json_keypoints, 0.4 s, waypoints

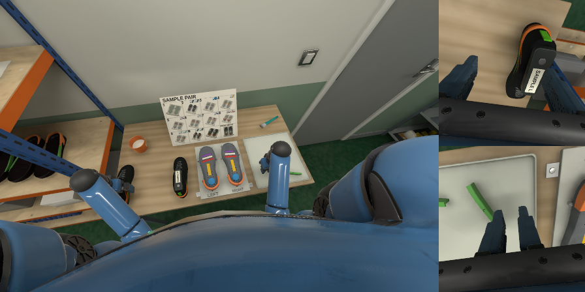R 343 -302 86, 1 1 -100, -7 100 1, 22. L 342 401 142, 9 6 -99, -1 100 6, 94. Base. Head -10 60. Camera 96 -11 852, 49 -9 -87, -18 -98 0
{"right": {"points": [341.8, -303.0, 206.4, 343.9, -322.5, 86.2, 341.1, -281.1, 86.6]}, "left": {"points": [331.6, 393.8, 261.4, 342.0, 458.3, 145.8, 342.6, 344.6, 138.5]}, "base": [0.0, 0.0, 0.000], "head": [-0.177, 1.049]}

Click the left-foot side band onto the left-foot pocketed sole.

{"right": {"points": [349.1, -353.3, 185.0, 356.6, -373.2, 65.0, 342.0, -334.2, 64.9]}, "left": {"points": [331.7, 392.8, 261.5, 342.0, 457.5, 145.9, 342.6, 343.7, 138.5]}, "base": [0.1, -0.2, 0.000], "head": [-0.179, 1.048]}
